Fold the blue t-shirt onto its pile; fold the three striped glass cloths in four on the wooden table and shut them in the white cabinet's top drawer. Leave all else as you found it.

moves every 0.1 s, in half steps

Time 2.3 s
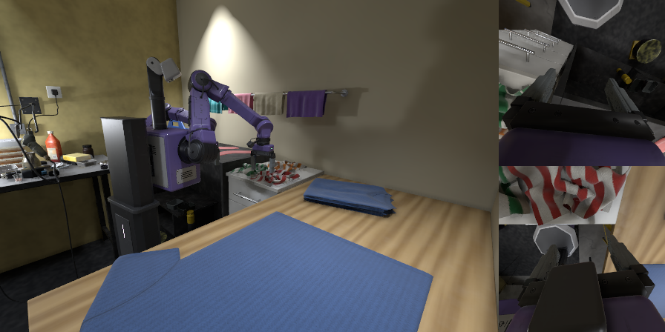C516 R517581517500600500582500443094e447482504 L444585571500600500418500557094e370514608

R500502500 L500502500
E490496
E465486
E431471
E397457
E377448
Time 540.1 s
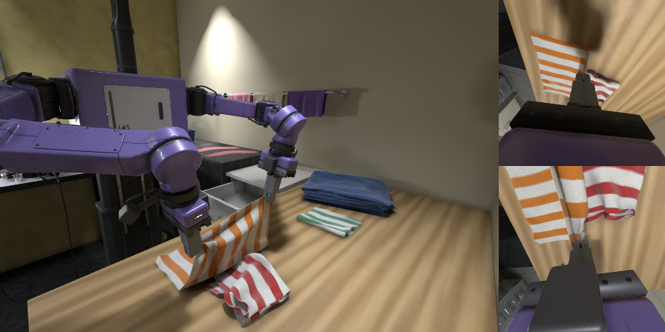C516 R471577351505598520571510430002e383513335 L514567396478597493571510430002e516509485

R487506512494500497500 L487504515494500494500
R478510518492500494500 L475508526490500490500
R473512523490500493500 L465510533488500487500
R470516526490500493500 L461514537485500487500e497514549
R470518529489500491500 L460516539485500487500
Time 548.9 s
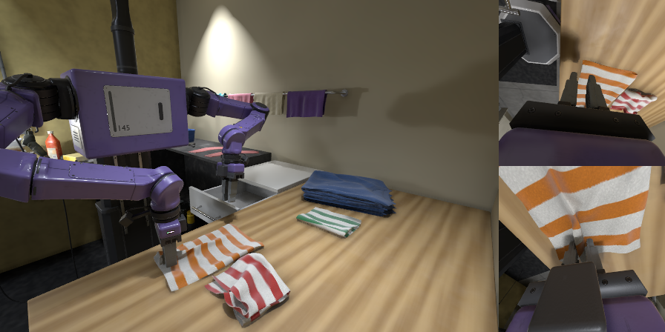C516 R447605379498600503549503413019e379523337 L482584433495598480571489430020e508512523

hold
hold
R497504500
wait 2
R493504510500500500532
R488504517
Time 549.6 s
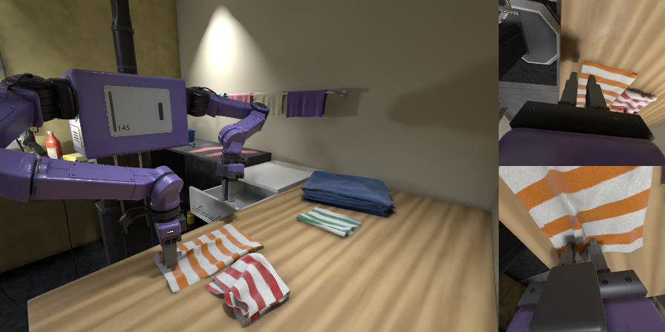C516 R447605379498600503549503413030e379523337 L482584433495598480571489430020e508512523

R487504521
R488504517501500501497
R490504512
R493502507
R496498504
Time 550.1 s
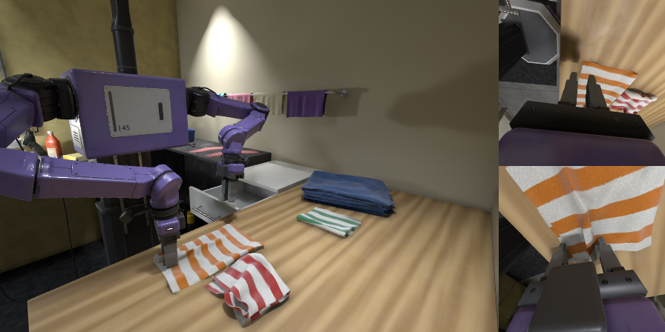C516 R445605382498600502549503413058e379523337 L482584433495598480571489430020e508512523

R497488503
R497470503e497492497
R497456503501500499503
R497462503
R497480500500500500500
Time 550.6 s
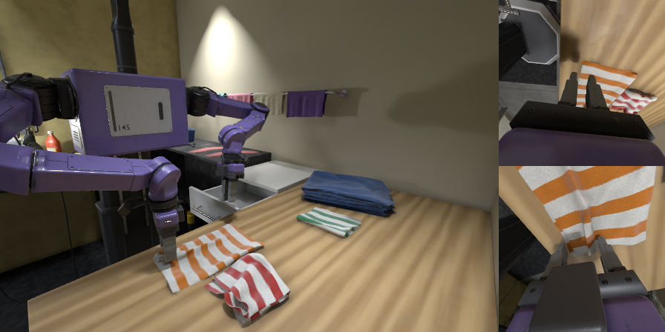C516 R445599382498600503549503413060e378521336 L482584433495598480571489430020e508512523

R499494501
hold
hold
hold
hold
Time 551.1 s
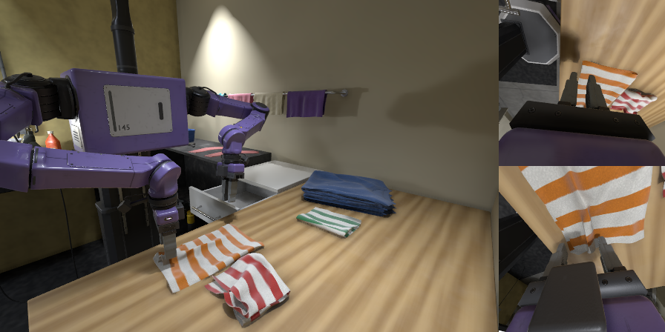C516 R445598382498600503549504413060e378520335 L482584433495598480571489430020e508512523

R500496503500506500483 L507500499503508500524
R504490507499514499500 L518498496504518499500
R508482514499526499500 L531496489507530499500
R512478519499534496500 L540494487507540499500
R515476524499538496500e521494505 L544494483508544500500
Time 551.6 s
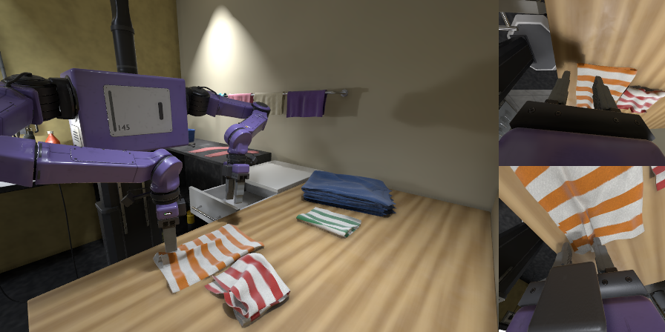C516 R447595384500600503536502407043e380518335 L488583431493599485557492419044e510511521

R518476527499538496500e527494508 L544494480508548500500
R519478529497540497500e531496509 L542496477510548499500
R523482530497540497500e536494512 L540498475510548499500
R525488529497540497500e536500515 L537500473509548497500
R528494532499540496500e538500516 L536502471509548497500e513516441
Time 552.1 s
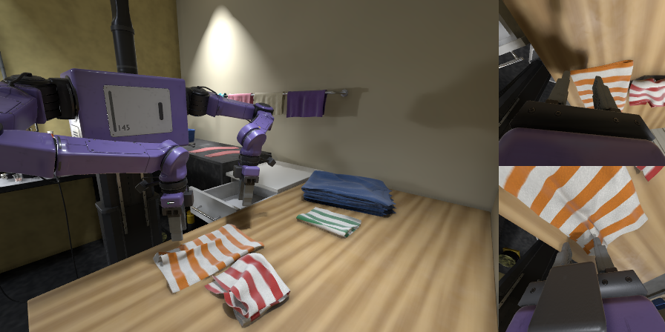C516 R452590390503600500507500400043e386517337 L497582425489599495526498403044e513512512

R529498533499540496500e539500518 L533504468504548496500e511518442
R530500535499540496500e542502521 L531506465502548496500e508518445
R534500539499538496500 L528508462500548494500e507516446
R537500542499538496500 L525510460499548496500
R540502545500538494500 L524514458497548494500
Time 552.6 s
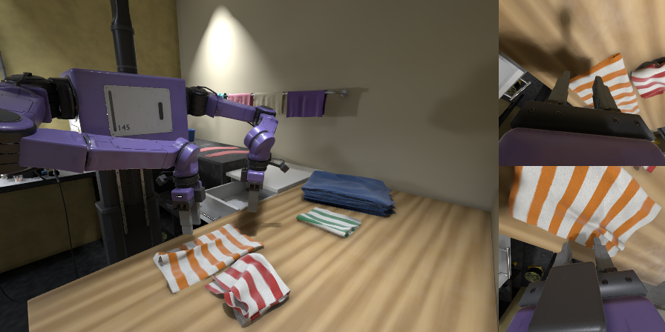C516 R459590398505600498478499402043e395517342 L503584417491600501490500400044e514515502

R541502546500540494500 L522516457497548494500
R543502548499540493500e551506539 L521518458497548494500
R544502549497540494500e554506545 L516520459499548493500
R547504552499540496500e553510549 L512522461497548494500
R550504555499538496500e554506554 L506524463499548496500
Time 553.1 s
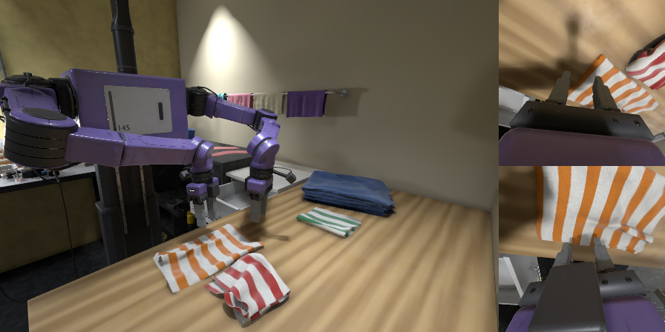C516 R468591407508600495453499412043e407517350 L507587409495600502459500409044e514518492

R554510559496540498500e559510568 L504530466497546500500
R558518561494540503500e563512583 L499536467494546503500
R562530562493538504500e563518598 L498542469493544507500
R562538559493534504500e556520602 L494546473493540507500
R553538552494528503500e543524594 L492542477494532506500
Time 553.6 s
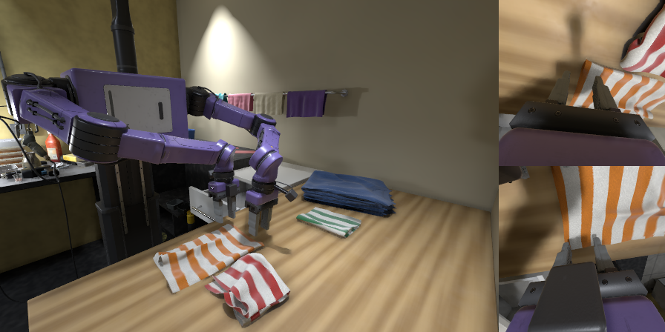C516 R482596420503599489429494430043e420519368 L508596401493600501430495429044e512523485

R540530539496522501500 L492532483496524504500
R522518523 L495518491496514501500
R510508510500506500500
hold
R499500501 L497500500500500500500
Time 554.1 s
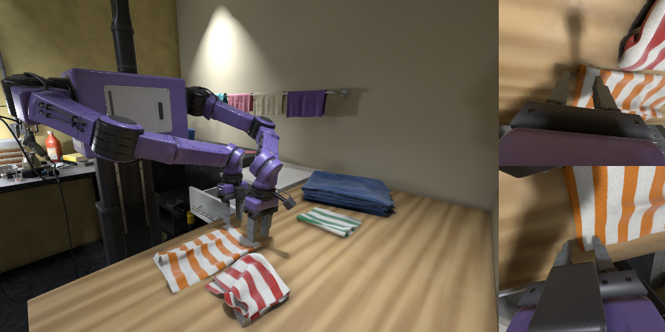C516 R486599424501599488423493436043e424521378 L507599399492600499424493436044e511526483

hold
hold
R497506500 L499504501
R497510500 L497510503
R499518501 L498518504
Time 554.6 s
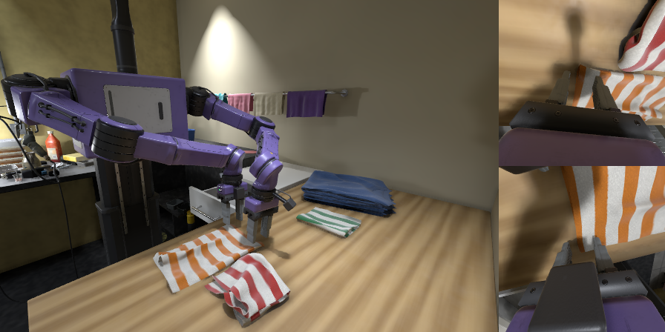C516 R486600424501599488424493436043e424521378 L507600399491600500424493436044e511526483

R499522501 L497522503e490520487
R499524501501500499500 L499524501
R497524500 L499524501501500499500
R497520500 L499522501
R497516500 L499518501
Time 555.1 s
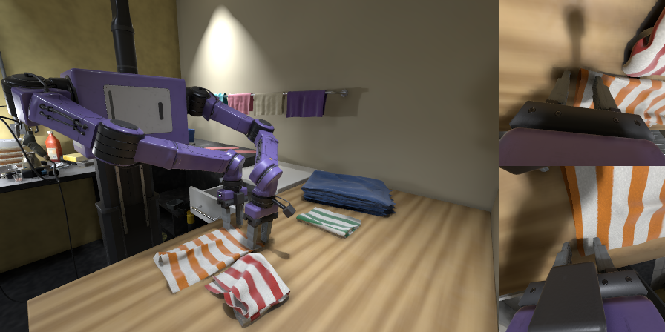C516 R486604424501599488423494436043e424523379 L507604399492600500424494436044e510529482

R499510501
hold
R499504501
hold
hold
R499504501500500500497 L497506503499500501497
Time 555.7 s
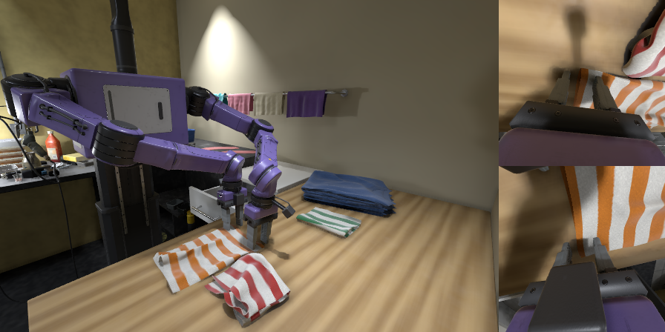C516 R486605424502599488423494436043e424524380 L507604399493600500424495436044e510529482

hold
L496506501499500501497
R497504500500500500497
L494506500500500503497
R497504500500500500497
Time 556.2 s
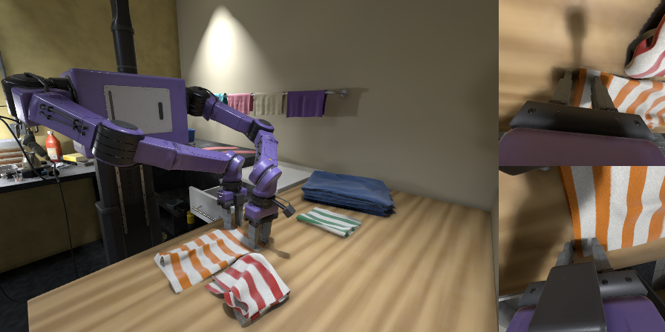C516 R486605424502599488424494436034e424524379 L508605400493600500424495435038e510529482

L493506498500502503497
R497504500500500500497
L493506498500502503497
R499504501500500500497
L493506498499500501497
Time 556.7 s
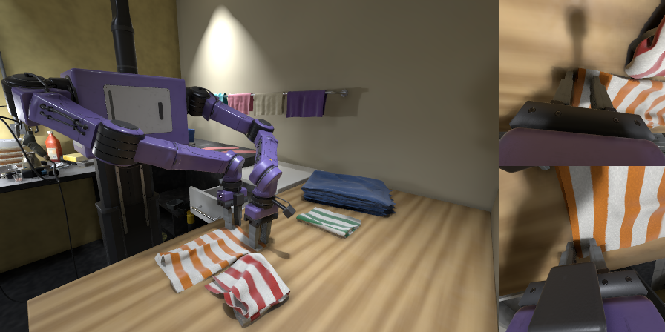C516 R486605424502599488424494436028e424524379 L508605400493600501423495436034e510529482

R499504501500500500497
L493506498497500503497
R499504499500500500497
L493506498498500504497
R499504499500500500497
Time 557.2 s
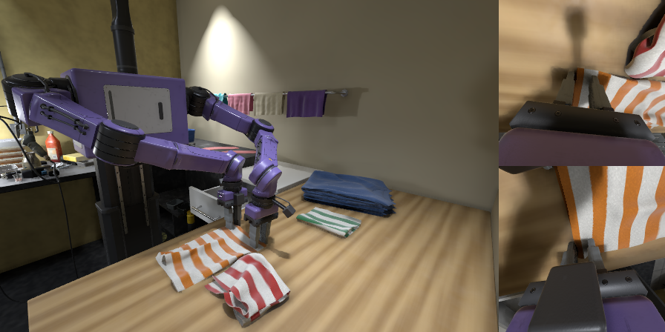C516 R486605424501599488424493436023e424524380 L508605400493600500424495436030e510529482

L493506498500500503497
R497504500500500497497
L493506498500502503497
R499504499500500497497
L494506500499502501497
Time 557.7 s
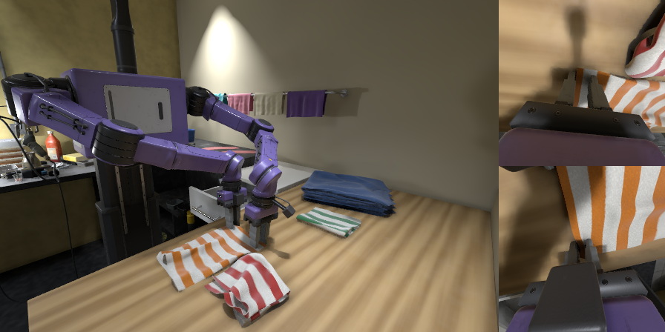C516 R486605424502599488424494436016e424523379 L507605400493600500424495436024e510529482

R500504500500500500497 L494506500499500501500
L497506500499500501497
R499504501500500500497
L499506501500500503497
R500504500500502500497
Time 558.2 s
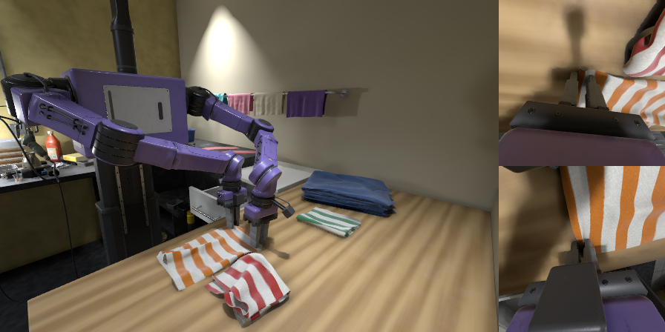C516 R486605424502599488424494436011e424523380 L507605399492600500424494436019e510529482

L499506501500500500497
hold
L500506503501500499497
L500506503
L500506503500500500497
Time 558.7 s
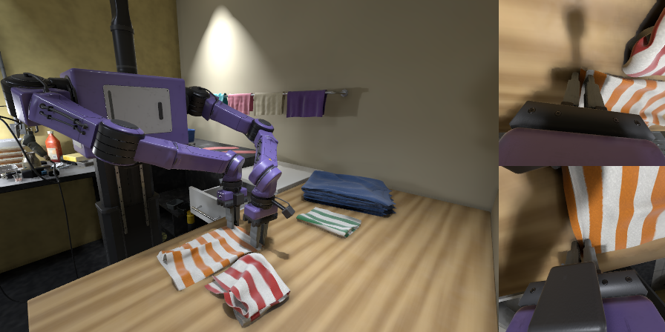C516 R486605424502599488423493436011e424523380 L507605399492600500424494436012e510529482

R499504501
L500506503500500500497
hold
L501506504501500499497
hold
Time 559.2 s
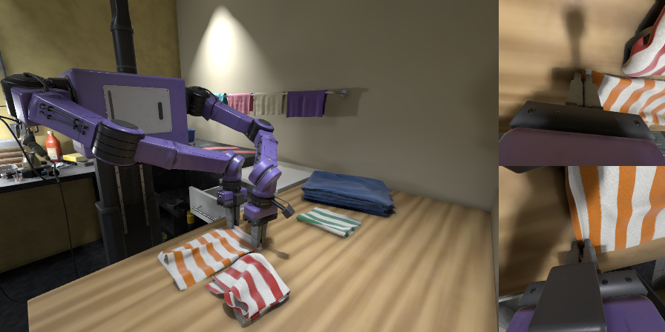C516 R486605424502599488423494436011e424523380 L507605399492600500423494436007e510529482

hold
hold
R499504501500500500494
R499504501500500500494 L500506503
R500504500501500499495
R500504500501500499495e497512500
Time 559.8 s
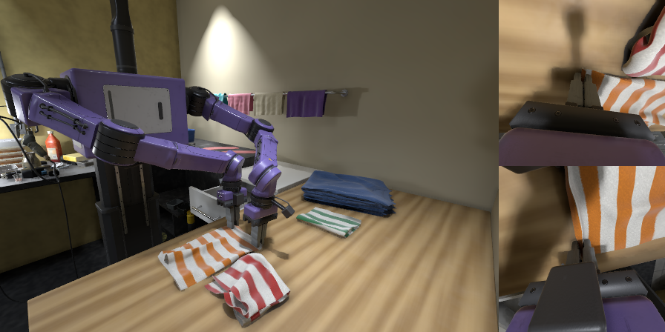C516 R486605424502599488423494436010e424523380 L507605399492600500423494436007e510528482

R500504500501500499495
R499504501500500500500
hold
hold
hold
R497500500 L499502501
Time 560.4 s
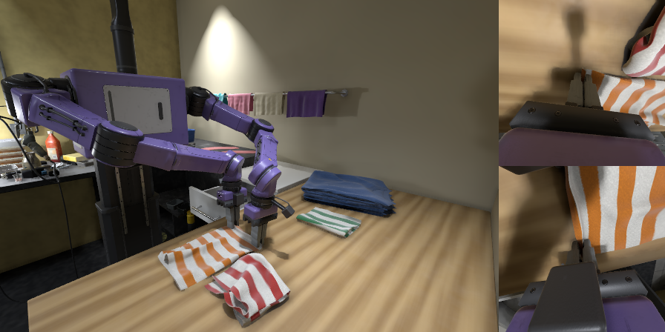C516 R486605424502599488423494436009e424524379 L507605399492600500423494436007e510529482

R496494498 L497494500
R494484497501500499500 L496486498
R492476494 L493476496501500499500
R489470494 L490470496
R489468494501500499500 L490468496503500497500e499494482
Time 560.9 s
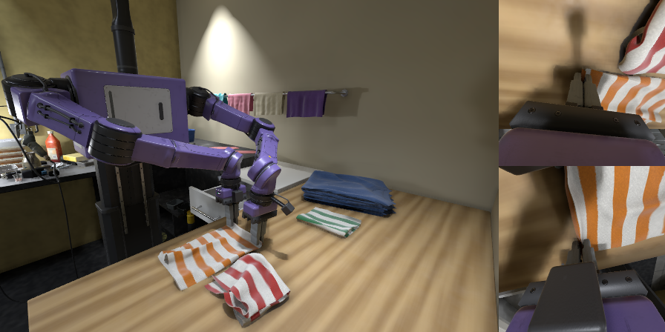C516 R485601423503599489423495436009e423522376 L506601398493600500423495436007e511527482

R490468496 L490468496
R490470496501500499500e493490479 L490470496
R492476494e493498484 L490474496501500499500
R492482497e493500487 L493480496
hold
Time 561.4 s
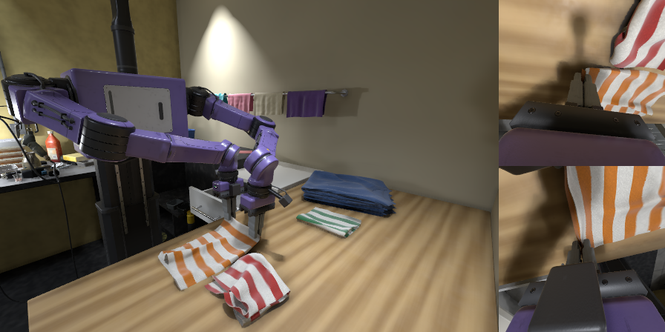C516 R484595422504599490423496436009e422519372 L504595397494600502424496436007e511525480

R497496500
hold
hold
hold
L497500503
